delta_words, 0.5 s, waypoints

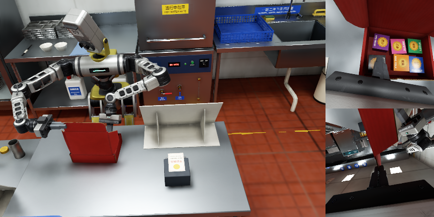R -503 811 942, 100 0 -6, 6 0 100, 2. L -334 983 1041, -11 82 -56, -98 0 19, 0. Base. Camera 1867, -3 61 79, 100 5 0

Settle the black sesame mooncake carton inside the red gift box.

R left 1 down 1 tipaway 0 close 2 L left 2 down 39 near 4 tipaway 0 B500500500
